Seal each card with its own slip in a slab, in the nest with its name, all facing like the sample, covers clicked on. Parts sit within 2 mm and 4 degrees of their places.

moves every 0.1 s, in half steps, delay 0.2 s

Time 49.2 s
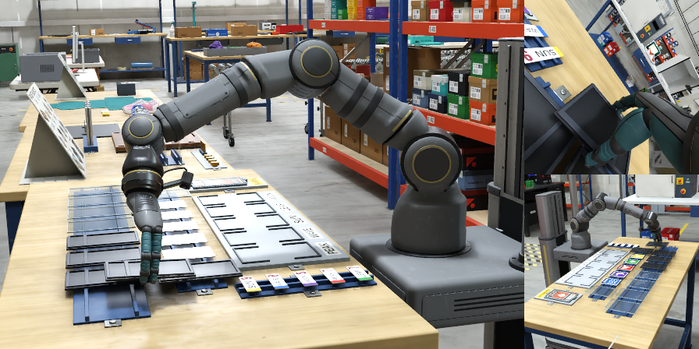C511 R456595545487599495523499403080t513493604i518585605m503586605e520524597

R592496585500498503500
R590498586500500503500
R589500584498500501500
R589500584498500501500
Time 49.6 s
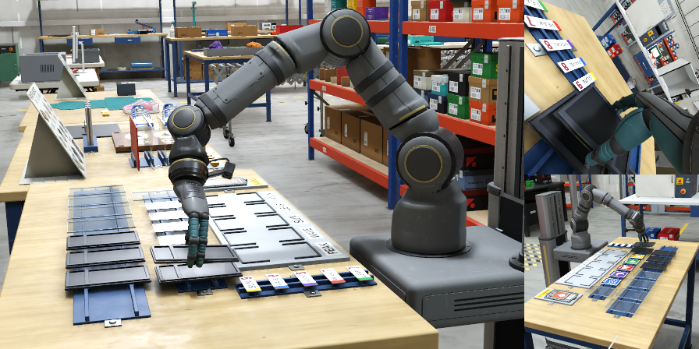C511 R472594560484599495523499403080t513493604i518585605m503586605e535512605

R589502584498500501500
R589506584500500503500
R586508581500500503500
R576510572500498503500
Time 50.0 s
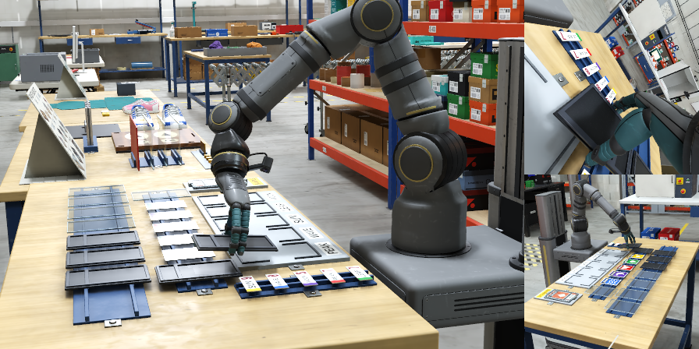C511 R488594575482598495523499403080t513493604i518585605m503586605e550504606

R562512560498498501500
R545514543498498501500
R531516529
R514512517
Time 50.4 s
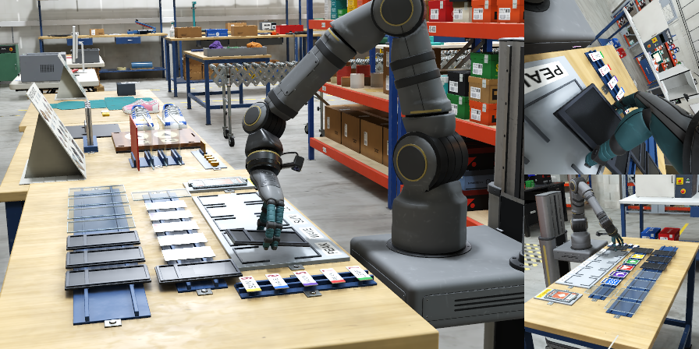C511 R501596587480598494523499403080t513493604i518585605m503586605e559500602

hold
hold
hold
hold
